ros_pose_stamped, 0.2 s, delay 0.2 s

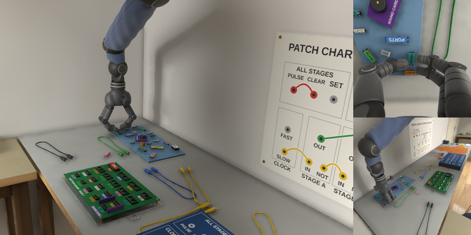R 924 -142 25, -1 0 -100, -67 74 1, 14, tips 0 -19 159, 15 18 160, -15 18 160. Camera -346 -635 507, 94 18 -30, 20 -98 4
pose: {position: {x: 0.9241, y: -0.1420, z: 0.0250}, orientation: {x: 0.359, y: -0.933, z: -0.002, w: 0.003}}
gripper: {position: 0.0142}
thumb: {thumb_x: 0.0000, thumb_y: -0.0191, thumb_z: 0.1587}
index: {index_x: 0.0152, index_y: 0.0177, index_z: 0.1598}
middle: {middle_x: -0.0152, middle_y: 0.0177, middle_z: 0.1602}

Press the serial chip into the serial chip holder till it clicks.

pose: {position: {x: 0.9234, y: -0.1433, z: 0.0227}, orientation: {x: 0.359, y: -0.933, z: 0.000, w: 0.000}}
gripper: {position: 0.0145}
thumb: {thumb_x: 0.0000, thumb_y: -0.0183, thumb_z: 0.1581}
index: {index_x: 0.0152, index_y: 0.0175, index_z: 0.1595}
middle: {middle_x: -0.0152, middle_y: 0.0175, middle_z: 0.1595}
